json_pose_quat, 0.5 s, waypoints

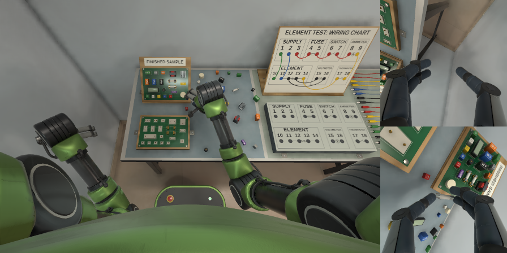R 553 -9 42, 60 43 -67, 42 55 72, 29, tips 0 -23 145, 12 20 145, -12 26 147. L 355 419 90, 42 -3 -91, -33 93 -18, 48, tips 0 33 145, 12 -32 147, -12 -32 147. Base. Head 0 65. Camera 93 1 741, 42 0 -91, 0 -100 0
{"right": {"position": [0.553, -0.009, 0.042], "rotation": [0.218, 0.334, 0.852, 0.340], "gripper": 0.029, "thumb": [0.000, -0.023, 0.145], "index": [0.012, 0.020, 0.145], "middle": [-0.012, 0.026, 0.147]}, "left": {"position": [0.355, 0.419, 0.090], "rotation": [0.207, -0.183, 0.960, -0.053], "gripper": 0.048, "thumb": [0.000, 0.033, 0.145], "index": [0.012, -0.032, 0.147], "middle": [-0.012, -0.032, 0.147]}, "base": [0.000, 0.000, 0.000], "head": [-0.002, 1.135]}

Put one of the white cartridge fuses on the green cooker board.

{"right": {"position": [0.503, 0.032, 0.034], "rotation": [0.105, 0.755, 0.580, 0.287], "gripper": 0.015, "thumb": [0.000, -0.019, 0.144], "index": [0.012, 0.020, 0.146], "middle": [-0.012, 0.018, 0.145]}, "left": {"position": [0.355, 0.419, 0.089], "rotation": [0.208, -0.183, 0.959, -0.052]}}
